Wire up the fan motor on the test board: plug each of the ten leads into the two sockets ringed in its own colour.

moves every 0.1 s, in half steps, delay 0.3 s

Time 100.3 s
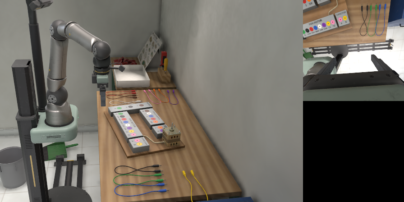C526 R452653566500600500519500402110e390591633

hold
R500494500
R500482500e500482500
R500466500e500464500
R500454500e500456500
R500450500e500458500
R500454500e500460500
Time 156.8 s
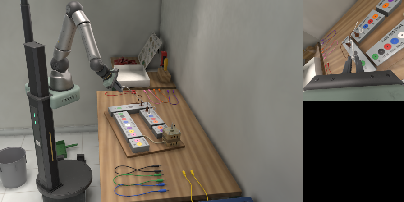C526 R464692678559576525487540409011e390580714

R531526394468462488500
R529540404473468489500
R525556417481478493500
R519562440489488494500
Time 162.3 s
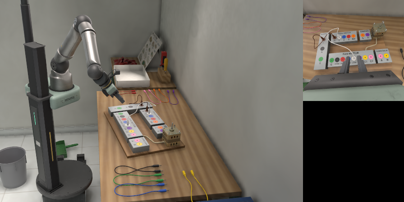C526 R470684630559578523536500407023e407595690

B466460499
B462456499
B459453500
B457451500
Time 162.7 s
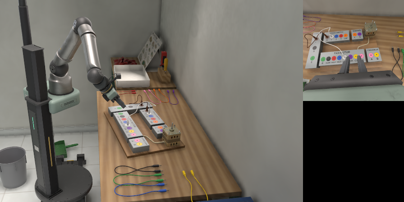C526 R473684613559578523536500407023e409595676

B457450500
B458451499
B460454499
B463457500
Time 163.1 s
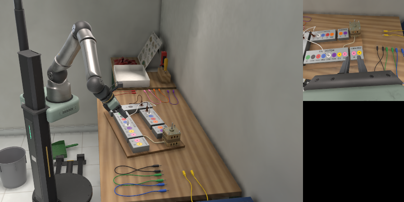C526 R477684589559578523536500407023e414595649

B467462500
B471467500
B477474500
B484481500
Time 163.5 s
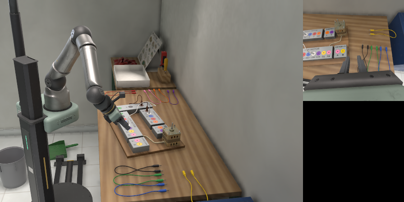C526 R482684558559578523536500407023e419595622

B491489500
hold
hold
hold
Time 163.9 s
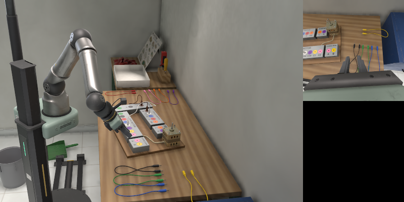C526 R485684544559578523536500407023e422595606

hold
hold
hold
R503502496504506501500
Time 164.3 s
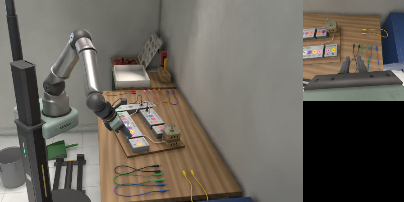C526 R485684544559578523536500407023e422595605

R507502493510512502500
R512504488515522505500
R518506481521530508500
R522510475529540507500
R527512472537548508500
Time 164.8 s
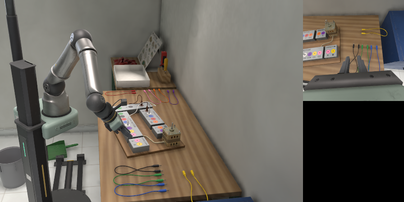C526 R485685544559577523532503405023e423595604

R527512470539552511500
R529512471539552511500
R529512471541552509500
R530512469541552509500
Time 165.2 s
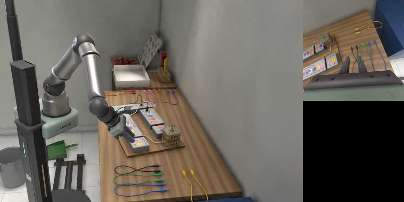C526 R490687538561576522502526403023e427600601

R527516470541552509500
R527518474543552507500
R524522476543552507500
R522526477543550507500
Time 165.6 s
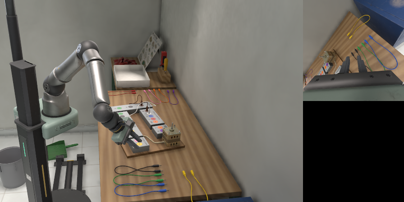C526 R497689532563575520463552423023e432607596

R520530479543550507500
R518534479543550507500
R518534481543550507500e518534487
R517534483545550508503
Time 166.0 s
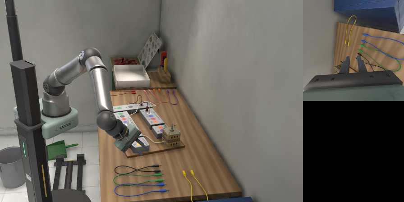C526 R502694526567572519437568464023e435614592

R519534483545550508500
R518536479545550508500
R520534481546548506500
R519534483546548506500
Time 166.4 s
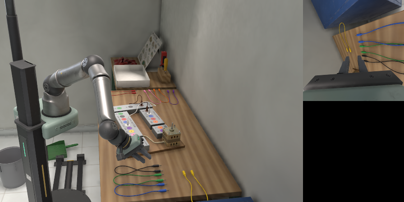C526 R506702522569570518428568514026e439621588

R516534480548548506500
R518534481548546506500
R518534481548546506500
R517532483546544506500
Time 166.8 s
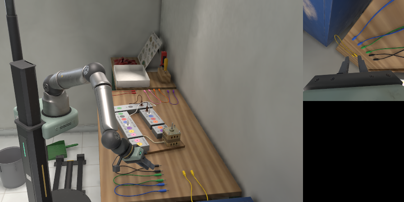C526 R510708518571568516437553556026e440629584

R513528484540538505500
R512524488532530503500
R510516492522522502500
R505510495514514500500
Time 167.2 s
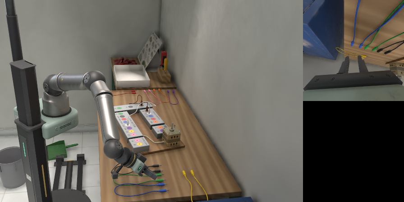C526 R514717514574566515464519591026e441637580

hold
hold
R500500500500500500500
hold
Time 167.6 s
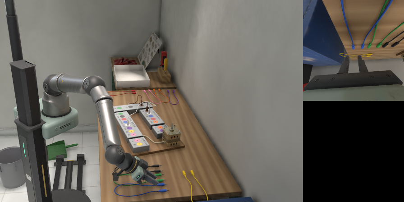C526 R516721512575565514481501598026e441642577

hold
R506508501
R514518502
R524534504
R532546505
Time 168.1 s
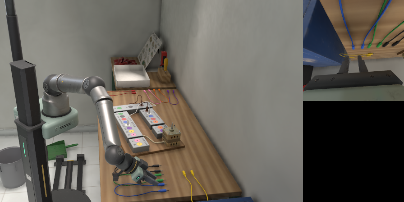C526 R516721511575564514482500598026e441642577

R532548505
R524542504
R514530502e508530503
R508518501
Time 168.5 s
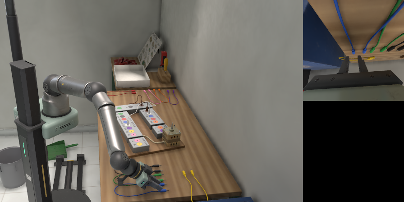C526 R522729512575564514481500598026e442649576

hold
hold
R502504500500500500474
hold
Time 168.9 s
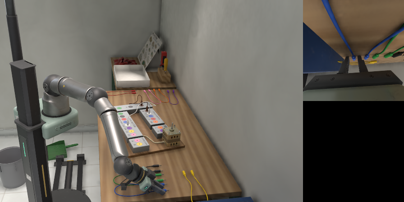C526 R525735513575564514482500598026e444656576

hold
R500504502
hold
hold
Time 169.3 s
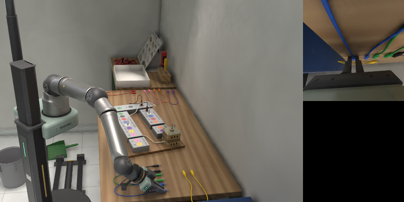C526 R525735513575564514482500598011e444656576

R500490502
R500472502
R502442502
R503416505498498500500
R505390507492494501500
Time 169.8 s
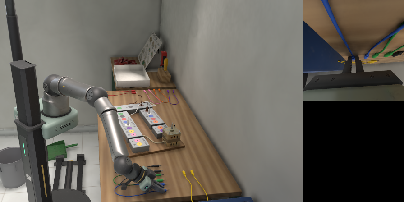C526 R525733513575564514482500598011e444655576

R505374509486488500500
R506366511480480499500e493432529
R506362513474474498500e493438529
R507362515470472495500e487442526
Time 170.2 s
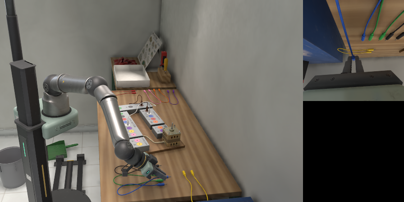C526 R526713514575565514479504598011e443643580

R503364517468470495500e484446522
R499364520468468497500
R496364524468468497500
R487364530466468494500
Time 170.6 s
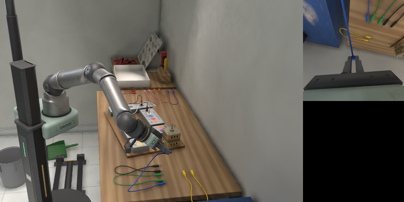C526 R527682517574566515461525589011e441628586

R479364537468468495500
R468364545468468497500
R459366552468468497500
R453364559468468495500e466438543
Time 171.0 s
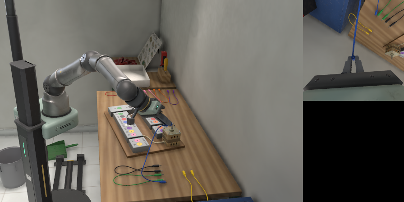C526 R525652523573567515443547567011e436616591

R449366558468466495500
R451380559470466495500
R450398554470468495500
R453428547470468495500
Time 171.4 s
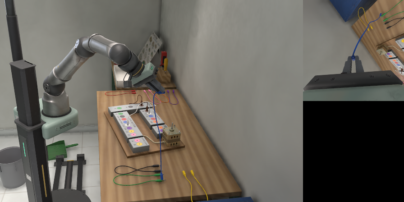C526 R515621535571568516431562538011e429602600

R457454537470466497500
R465476524470466495500
R470492519470468495500
R475500516474472496500
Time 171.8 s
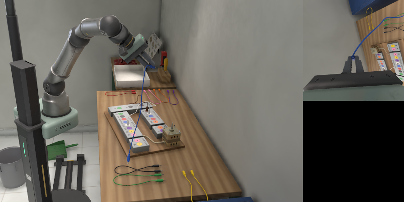C526 R504601546569570518429570504011e420592607

R477502514480476497500
R482502511486484498500
R486500510490490498500
hold
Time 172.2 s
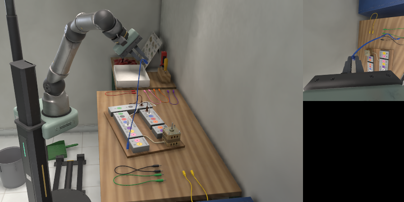C526 R498599551568571519434570473011e414587612

hold
hold
B502502500
B508509500
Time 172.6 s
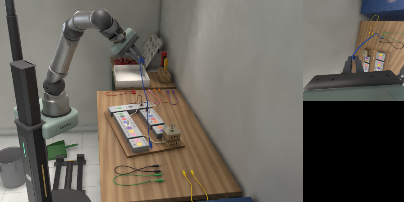C526 R495600552567571519437569464011e411585615

B517519500
R499498506 B525529500
B532538500
B537543500
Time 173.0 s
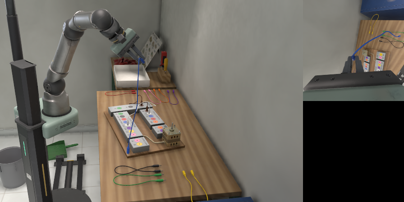C526 R495600555567571519437569465011e411585617

B539545500
B539545500
B536542500
B532537500
